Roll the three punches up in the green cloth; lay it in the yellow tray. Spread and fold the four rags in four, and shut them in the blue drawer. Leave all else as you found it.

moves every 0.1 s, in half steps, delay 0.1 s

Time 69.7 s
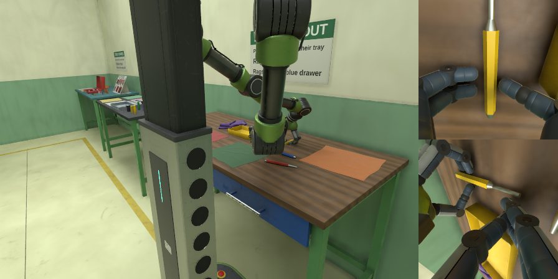C519 R591611562546565561448575460000t500525640i512525657m488521655e549567436 L613623574500600500443500582024t500521630i512480630m488480631e550533526

R496496504481528485500t500508493
R496498502485520489500i500490497m500492500
R497498500491512495500t500508493i500489498
Ri500492499m500489499
Ri500493500m500491499
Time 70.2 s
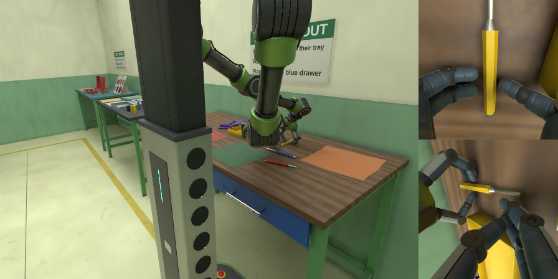C519 R590611562559566546448575459000t500525639i512523656m488523657e547563446 L612623574500600500443500582024t500521630i512480630m488480631e550533526

Rm500492499
Ri500488499m500492498
R500498497i500492500
Ri500491499m500492498
Ri500492499m500489498 L496496496
Rt500509494i500491498m500489498 L496494496
Rm500493500
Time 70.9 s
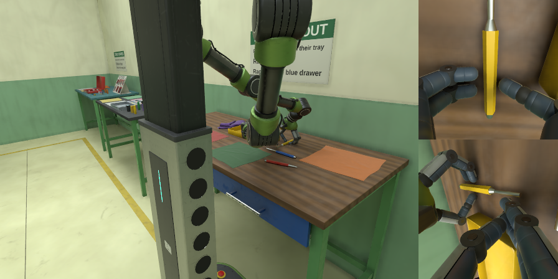C519 R591610562559566546447575459000t500525640i512524657m488522656e547563446 L612623574500600500443500582024t500521630i512480630m488480631e549533526

hold
Rt500508493i500490498m500489499
Rt500508493i500489498m500491499
Ri500492499
Ri500489499
Ri500493500m500492498 Lt500495500i500505500m500505500
Rt500509494i500490499
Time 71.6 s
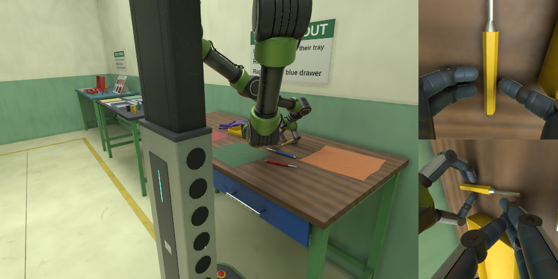C519 R591610562559566546447575459000t500525640i512523657m488523657e547563446 L612623574500600500443500582023t500521630i512480630m488480631e549534526

Ri500492499
Rm500490497 Lt500497498i500502499m500502499
Rm500493499 Lt500499500i500500501m500501500
Li500501500
Rt500508493i500491498m500493500
Rm500492500
Rt500508494m500488499
Rm500490499
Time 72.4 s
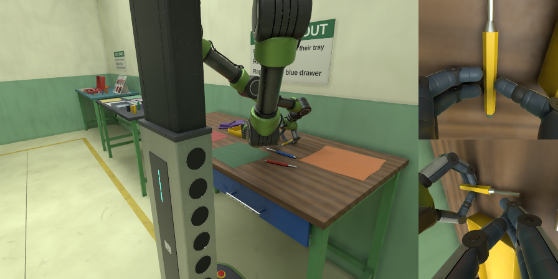C519 R591610562559566546447575459000t500525640i512523656m488523657e547563446 L612622574500600500443500582013t500516629i512485630m488485631e549534526

Ri500489498m500492499
R500498497i500492499
R500498494i500492500m500492498
R502498491t500509494
R504498490501500499500
R504498490t500507494i500491499m500489498
Rt500506496m500492499
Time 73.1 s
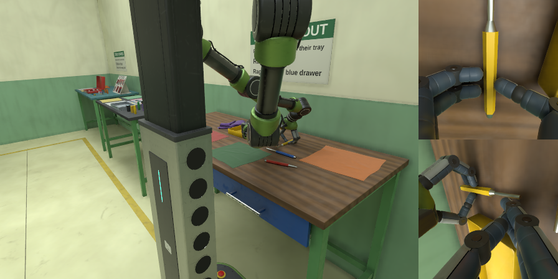C519 R591610561559566546448575460000t500526640i512525657m488523656e547563445 L612622574500600500443500582013t500516630i512486630m488485631e549534526

Ri500490498m500488498
Rt500506496
Rt500506495m500492500
Rt500505495i500490499m500489499
Rt500506494m500492500
R499500499t500506494i500490499 Lt500501500i500499500
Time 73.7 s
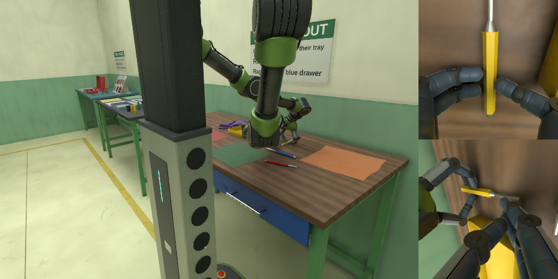C519 R591610561560566546448575460000t500524640i512523657m488522657e547563445 L612622574500600500443500582013t500516630i512486630m488485631e549534526

R499502499t500507493i500492500
Rm500493499 Lt500502500m500499500
R500502497m500494500 Lt500501500i500499500
R500504497t500509494i500495500m500494499
R500504497t500509494
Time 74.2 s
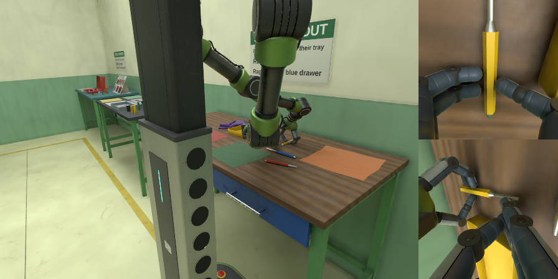C519 R591611561560566546448575460000t500522640i512524658m488522658e547563445 L612623573500600500443500582016t500517630i512484631m488485631e549534526

R500504497m500493499
R499504499500502500500t500509494i500494499m500493499
R499504499
R499504499t500508495i500494498
R500506497i500494498
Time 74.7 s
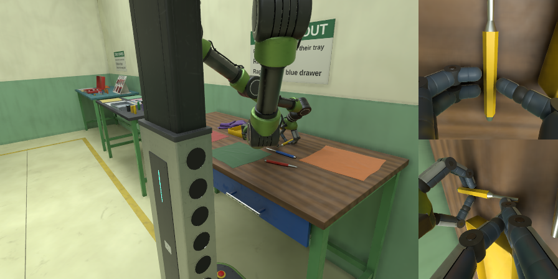C519 R591612561560566546448575460000t500522641i512524658m488521657e547563446 L612622573500600500443500582016t500517630i512484631m488484631e549534526

Ri500494497
R501506499t500509495 L497498497
R501504499i500495497
Rt500507495i500491497
Ri500493499
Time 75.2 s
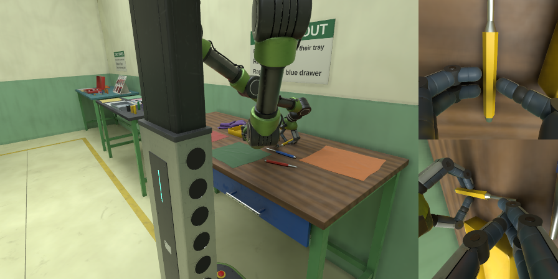C519 R591613561560566545448575460000t500525641i512521656m488523657e547563446 L612623573500600500443500582016t500517630i512484631m488484631e549534526

hold
hold
Ri500493500 L499498499500496500500
Rt500506495 L497500500500490500500
Ri500493500 L499500501500488500500e538432518
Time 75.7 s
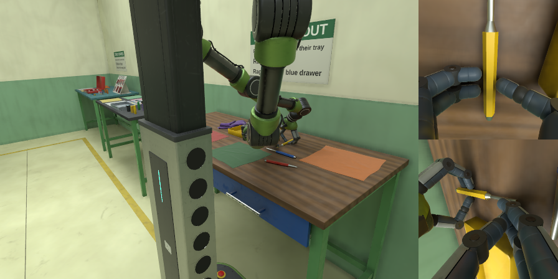C519 R591613561560566545448575460000t500524641i512521656m488523657e547563446 L612623574500600500442500582016t500517630i512484631m488484631e551531526

Rt500506494i500490499 L496498499500490500500e542424522
Ri500491499 L494496497e532438515
Rt500507493i500493500 L493496496500496500500
hold
R499500499t500508492
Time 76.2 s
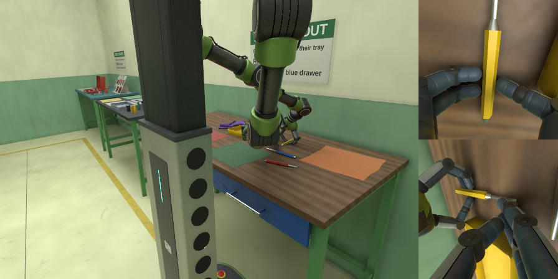C519 R591613561560566545448575460000t500522641i512520657m488521657e547563446 L612623574500600500438500578016t500517629i512484631m488484631e556521529

Ri500498500
Rt500509493i500497500
Rt500510493 Lt500496500i500504500m500504500
Ri500497499 Lt500495500i500505500m500505500
Lt500495500i500505500m500505500
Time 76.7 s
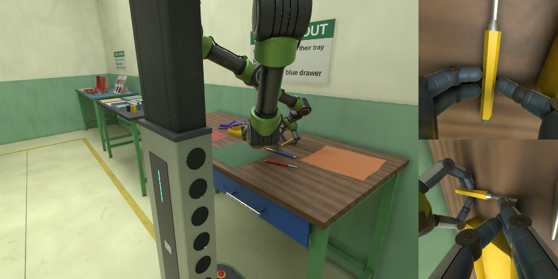C519 R591613561560566545448575460000t500521641i512520657m488520657e547563446 L612623574500600500437500578012t500515630i512486631m488486631e556522529

Rt500510494i500499499 Lt500498498i500502499m500502499
Rt500509493i500494498m500494500 Lt500492494i500505496m500505496
Ri500494499 Lt500487491i500509494m500509494
Ri500492499 Lt500486491i500510494m500510494
Ri500494500m500495499 Li500510495
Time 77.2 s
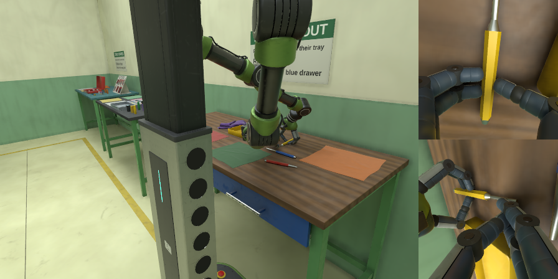C519 R591613561560566545448575460000t500522640i512519657m488522658e547563446 L612623574500600500437500578009t500513628i512487630m488487630e556522529

Ri500493500m500493499 Lm500510495
Ri500494500m500494499
Rt500509494i500495500m500494500
Ri500497500
Ri500497499
Rt500510494m500493499
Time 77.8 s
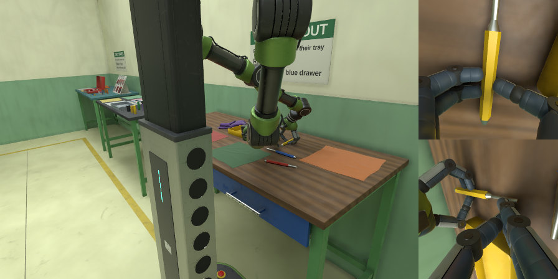C519 R591613561560566545448575460000t500521641i512520658m488521658e547563446 L612623574500600500438500578009t500513628i512487630m488487630e556522529

Ri500498499m500495500
Rt500509494i500498499
hold
Rt500508494i500497500m500491499
hold
Rm500490499
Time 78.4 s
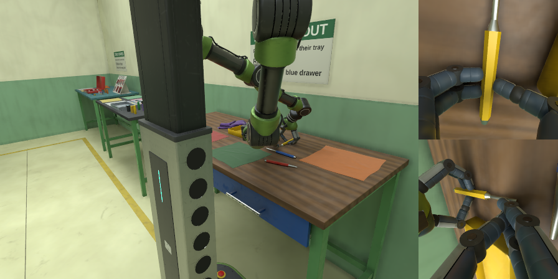C519 R591613561560566545448575460000t500523641i512520657m488524658e547563446 L612623574500600500437500578009t500513628i512487630m488487630e556522529

R498496496i500498500
R497490494t500508495
R495484488499500501500
R497476476496500504500i500497500m500491498
R505474456492500512500t500508495m500491498
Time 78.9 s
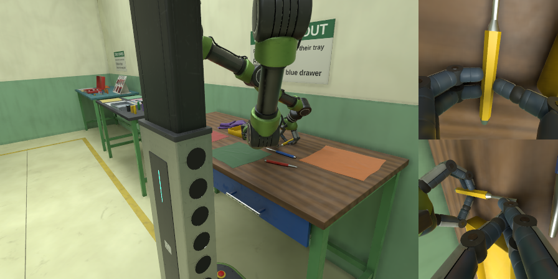C519 R591611560559567545447574460000t500523641i512522657m488523658e547564444 L612623574500600500437500578009t500513628i512487630m488487630e556522529

R515472438487500518500m500493498 Lt500488493m500511494
R524474422484500523500m500492498
R531476415482500526500i500495500
R533478409480500528500m500491499 L497494497e486526495
R535478408477500528500m500493500 L496490496
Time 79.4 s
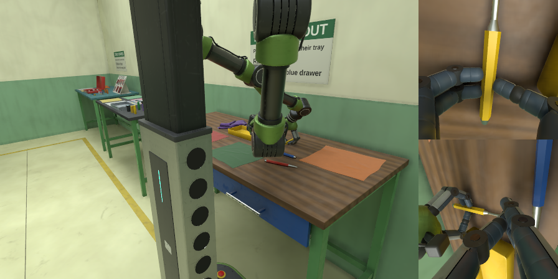C519 R596607545548579537436561452000t500524641i512525658m488521657e549568430 L612623574500600500438500578009t500513628i512487630m488487630e555523529

R536484409476498530500i500492499m500490499 L494486495
R536490412475498531500t500510493i500491499m500492500 L493482493
R537500415475498534500t500509494i500491499 L493478493
R537508417474498535500i500490498 L491476492500502500500
R538514419472498537500t500510493i500490498m500494499 L490472491500506500500
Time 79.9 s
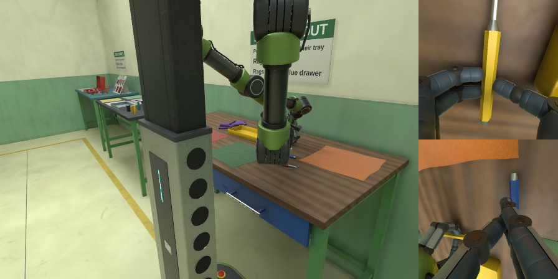C519 R603606528529593522426537443000t500523642i512524658m488523658e551570422 L612620573500600500438500578009t500513628i512487630m488487630e548535526

R538516422471496538500t500510494i500491497m500493499 L484466488500508500500
R537518423472496537500t500511493 L479460487500512500500
R534516429474496535500i500492497m500496500 L477458484500514500500
R529512440479498529500t500507495i500492498 L475458483500516500500
R522508455484498521500 L475458483500516500500t500489493i500511494
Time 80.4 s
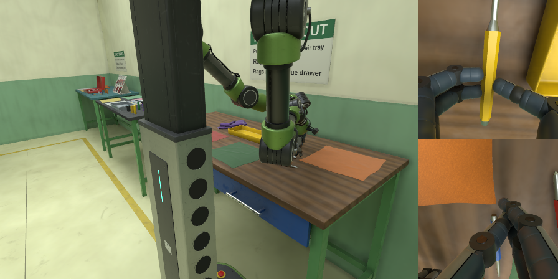C519 R610610513505600504422507438000t500526641i512522656m488527658e555570423 L608613571500600500444500583009t500513628i512487630m488487630e540546521

R511504472491500513500t500506496 L479466487500514500500
Rt500507495i500493500 L484474491500510500500
Ri500493500m500492499 L490484493
Rt500507496i500489499
Rt500508495i500491500
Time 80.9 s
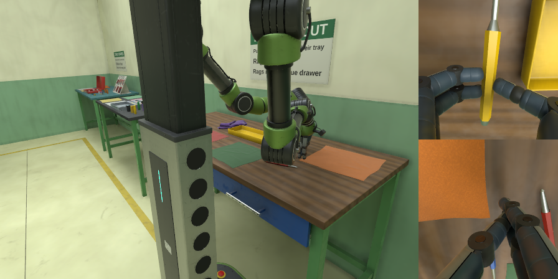C519 R612610510500600500422500437000t500525641i512522657m488525658e556569424 L606609569500600500450500586009t500513628i512487630m488487630e535550519

Ri500492500m500494499 L499496499
Rt500507495
Ri500494500m500494500
Rt500506496i500494499m500494500
Rt500508495
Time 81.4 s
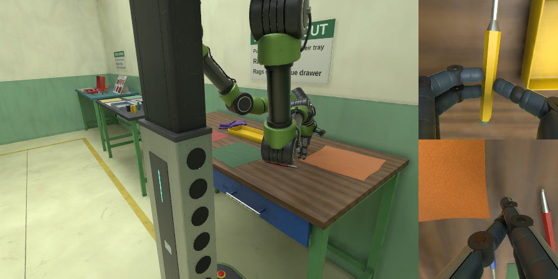C519 R612610510500600500422500438000t500525641i512524658m488526658e556569424 L606609569500600500450500586009t500513628i512487630m488487630e535550519

Ri500494498m500493500 L500498500
Rt500507495i500492498m500492499
Rt500507495i500491499m500490498
Ri500490499m500491498
Rt500509493m500490498
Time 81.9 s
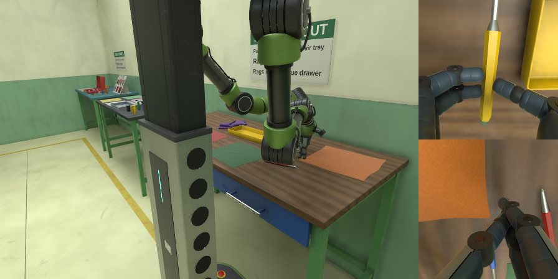C519 R612610510500600500422500438000t500524642i512521657m488525658e556569424 L606609569500600500450500586009t500513628i512487630m488487630e535550519

Rt500510493i500493500m500490497
Rt500510493
Rm500492497
R499494499t500509494i500495500m500492497 L499494499
R499482499t500508494i500494499m500493499e503482503 L499480499e503480503
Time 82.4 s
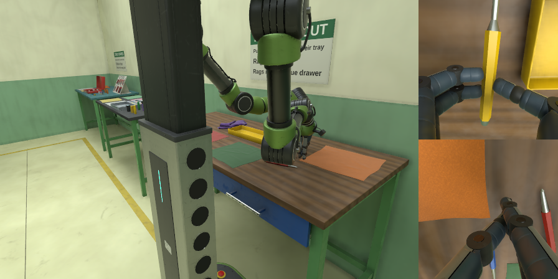C519 R612610510500600500422500438000t500525641i512525658m488521656e556569424 L606609569500600500450500586009t500513628i512487630m488487630e535550519

R499462499i500494499e503464503 L499462499e503462503
R499444499e502448504 L499444499e503448503
R499436499i500492498m500492500e503444506 L497434500e501442501
R499436499t500509494i500491498e502444504 L496436499e501442501
R499448499e503444503 L497446500e503442503
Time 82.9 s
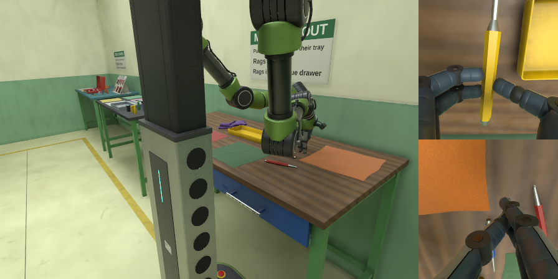C519 R612601510500600500422500438000t500525641i512522657m488523657e557561424 L606599569500600500450500586009t500513628i512487630m488488630e535542519

R499466499t500509494i500491498m500492500e501456501 L499466499e504452501
Rt500508495i500491499
Rt500507495i500490499
Rt500506496
Ri500492500m500492499
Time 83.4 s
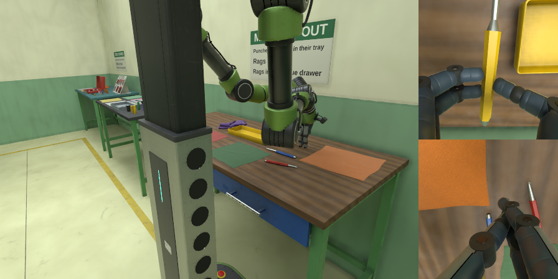C519 R612597510500600500422500438000t500524642i512521657m488524658e556556424 L606595569500600500450500586009t500513628i512487630m488488630e535536519

Rt500508494i500493500m500492498
Rt500509493
Rt500508494i500492499m500491498
Rt500509493i500491499 B500508500
Rt500511492i500490498m500491499 B500522500
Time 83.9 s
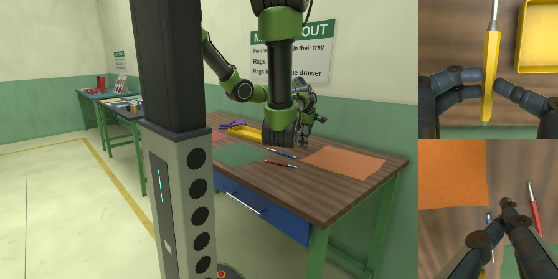C519 R612597510499600500422500437000t500524642i512524658m488521657e556556425 L606595570500600500450500586009t500513628i512487630m488488630e535536520

Ri500490498 B500537501
Ri500490497 Lt500489494 B500547501
Rt500511492i500490497m500493500 B500551501
B500547501
Rt500510493i500497499 B500537501
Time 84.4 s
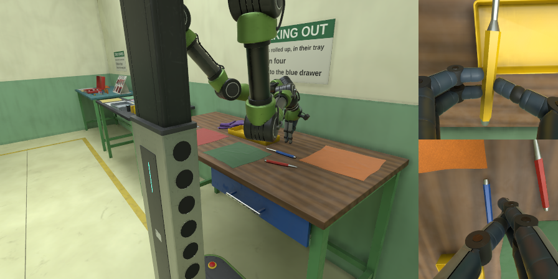C519 R596596531500600500422500437000t500525641i512520656m488524658e542555444 L590596590501600500449501586008t500514629i512488629m488489629e520536538

Rt500511492i500496499m500492499 B500523501
Rt500510493i500496500m500491499
Rt500509494
Rt500508494i500494500m500489498
Ri500496500m500489498
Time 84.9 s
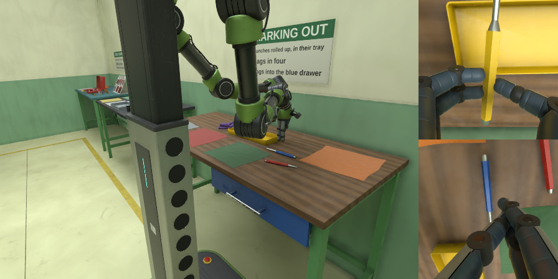C519 R594597533499600500422500437000t500524642i512521657m488525658e538556448 L588595593500600500449500586008t500514629i512488629m488489629e517536543

Ri500496500m500489497
Ri500497500
Rt500510493m500491496
Rt500511492m500496498 Lt500487492m500508496
Rt500510493m500496499
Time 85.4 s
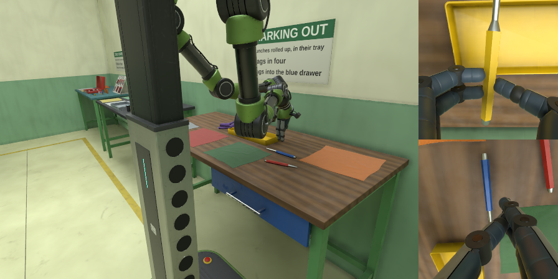C519 R593596535500600500422500437000t500525641i512523658m488521656e538556448 L587595594500600500449500586008t500514629i512488629m488489629e517536543

Ri500495500m500495500
Rt500508494i500495500
Rt500507495i500494499m500495500
Ri500492498m500495500
Rt500505497i500495499m500492500
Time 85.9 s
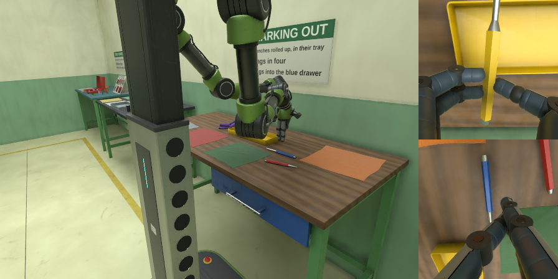C519 R593596534500600500422500437000t500524641i512525658m488522657e538556448 L587595594500600500449500586008t500514629i512488629m488489629e517536543

Rt500495503i500502499m500499501
Rt500467513i500520498m500519500
Rt500436514i500540494m500535497
Rt500408504i500547490m500547491
Rt500426493i500538490m500541490
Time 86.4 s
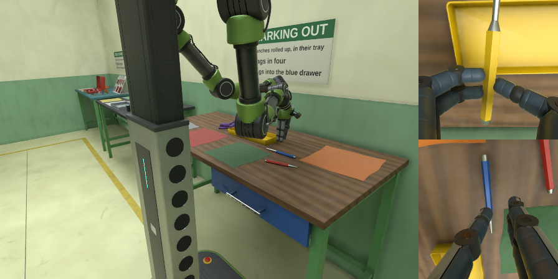C519 R593596534500600500422500437063t500468657i512550656m488547657e538556448 L587595594500600500449500586008t500514629i512488629m488489629e517536543

Rt500456489i500523492
Rt500483494i500516493m500517493
Rt500496498i500508496m500512495
Ri500506495m500505496
R499500499t500502501i500503497m500503498 L493498496500504500500
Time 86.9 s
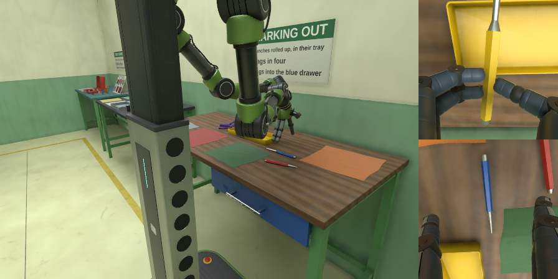C519 R593596534500600500422500437126t500426647i512570650m488572649e538556448 L587595594500600500449500586008t500514629i512488629m488489629e517536543

R499502499t500500499i500503496m500501498 L484498491500510500500
R499504499t500508500i500495497m500494498 L469500483500520500500
R497506497t500504501i500499500m500498500 L456500477500530500500
R497508497t500498499i500501499m500502499 L443502470500538500500
R497510497t500503499i500495500m500497499 L436502466500544500500
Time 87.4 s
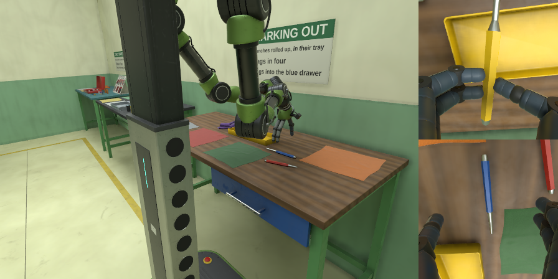C519 R593598534500600500422500437122t500430648i512569647m488570648e538556448 L582596591500600500462500592008t500514629i512488629m488489629e509542539

R499512499t500507498i500490499m500491499 L433504464500546500500
R499512499t500508499i500489500 L432504462500546500500
R499512499t500508499i500490500m500491499 L432504462500546500500
R499512499t500510499i500489499m500490499 L432502465500548500500
R497512497t500510500i500489500m500489500 L432502465500548500500
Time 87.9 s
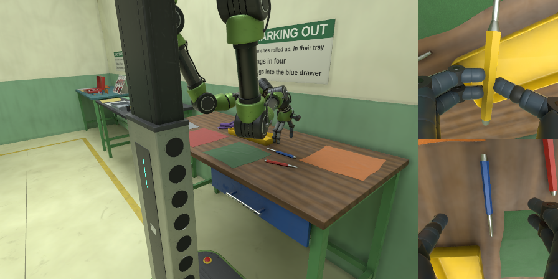C519 R593600534500600500422500437097t500441646i512554647m488556647e538556448 L569597583500600500493500600008t500514629i512488629m488489629e491552531

R497512497t500511500i500489499m500488500 L432502465500548500500
R497510497t500511499i500488493m500488496 L432504459500546500500t500487491i500509496m500508497
R499510499t500511496i500488489m500488492 L433506455500546500500
Rt500511490i500487485m500487485 L434512442500546500500
R499504499t500513485i500489490m500488488 L434516430500546500500
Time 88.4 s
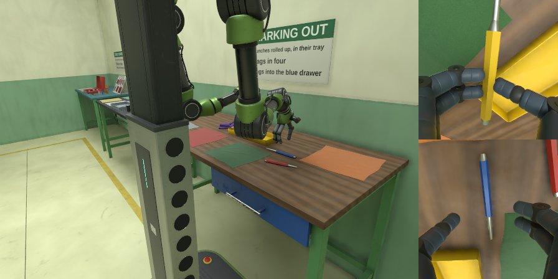C519 R593602534500600500422500437060t500458642i512535636m488537639e538556447 L556598575500600500525500597008t500513629i512488629m488489629e473557524

Rt500512488i500490495m500489492 L435520417500544500500
Rt500511492i500490498m500490497 L436522410500544500500
Rt500510497i500494499m500494499 L437522405500544500500
Rt500506499i500495499m500494499 L436524404500544500500
Rt500505500 L437524402500542500500
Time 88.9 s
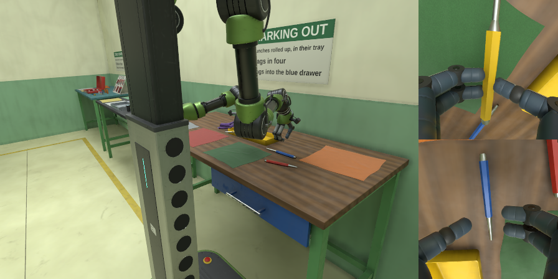C519 R593603534500600500422500437031t500475630i512523630m488524631e538556447 L544603558500600500553500585008t500513629i512488629m488489629e453557516

Rt500502499m500498499 L437524402500542500500
Rt500502500i500499500m500499500 L437524405500542500500
Rt500502499i500498500m500498500 L440524408499540499500
Rt500501500i500500501m500499500 L450520425499534499500
L462514441500526500500
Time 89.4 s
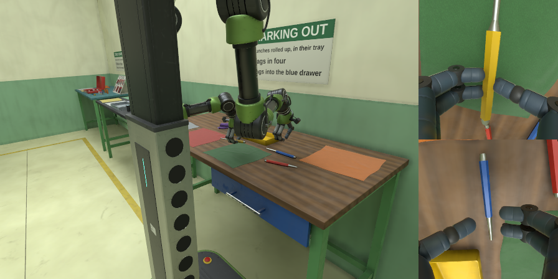C519 R593603534500600500422500437026t500478629i512520630m488521630e538556447 L532608539501600501574499567008t500513629i512488629m488489629e433553515

Ri500501500 L476508464500516500500
hold
hold
hold
hold
R499510499i500499500 L500506497499502501500
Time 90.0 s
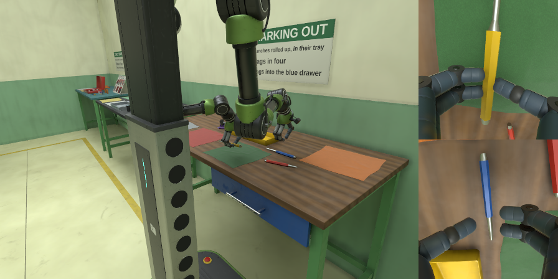C519 R593603534500600500422500437026t500478629i512521631m488521630e538556447 L529609535501600501579499561008t500513629i512488629m488489629e429552516

R500522497i500499500 L503514497
R501538499t500502499i500498499m500499499 L507526498
R501552499t500502500i500499500m500499500 L510536498500504500500
R501560499i500499500 L510542498
R501562499t500504498i500497499m500497499 L510544498500504500500
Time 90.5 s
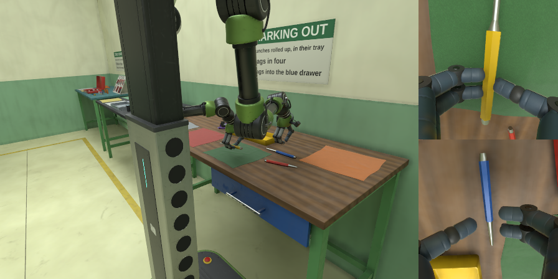C519 R593609534500600500422500437024t500479629i512520630m488520630e538556447 L531613535500600500580500560008t500513629i512488629m488489629e431552516

R501554499t500501500i500499500m500499500 L510538498500504500500
R501544499t500500501 L507530498
Ri500501501m500501501 L504518498
R499514499t500499501
R499504499
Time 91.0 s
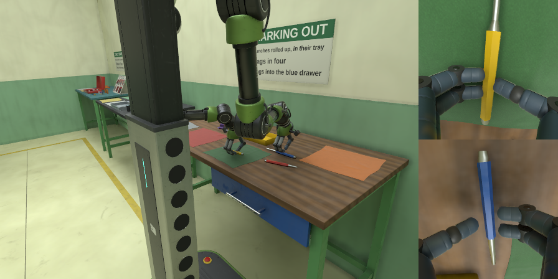C519 R594618534500600500422500437022t500480629i512519630m488519630e538556448 L532620535500600500581500558008t500513629i512488629m488489629e433553516

hold
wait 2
L500500497
L500502497
hold
L499504499
